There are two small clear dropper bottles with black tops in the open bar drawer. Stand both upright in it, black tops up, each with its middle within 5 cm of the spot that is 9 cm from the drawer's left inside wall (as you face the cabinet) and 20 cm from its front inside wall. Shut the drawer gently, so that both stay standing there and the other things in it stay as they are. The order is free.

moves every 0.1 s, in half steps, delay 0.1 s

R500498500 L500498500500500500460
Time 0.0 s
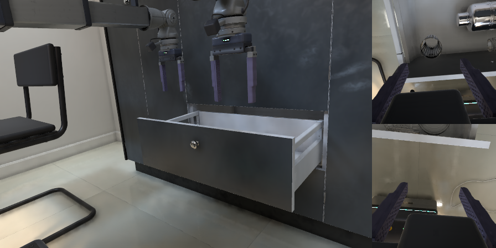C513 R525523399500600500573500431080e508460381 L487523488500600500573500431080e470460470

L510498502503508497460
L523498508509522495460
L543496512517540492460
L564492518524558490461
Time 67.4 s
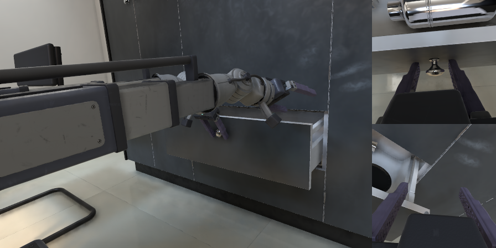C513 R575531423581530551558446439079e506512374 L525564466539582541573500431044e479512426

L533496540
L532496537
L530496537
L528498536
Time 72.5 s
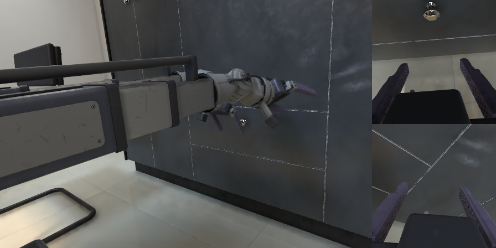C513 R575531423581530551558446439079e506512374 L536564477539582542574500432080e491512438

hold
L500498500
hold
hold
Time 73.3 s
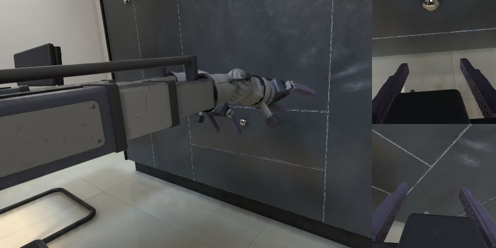C513 R575531423581530551558446439079e506512374 L534564475539582542574500432080e489512436

hold
hold
hold
hold
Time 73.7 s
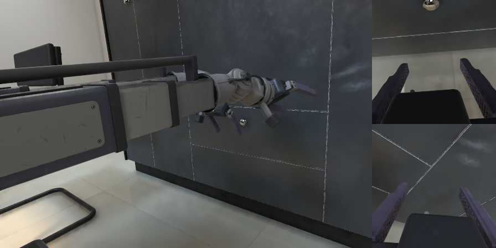C513 R575531423581530551558446439079e506512374 L534564475539582542574500432080e489512436

done
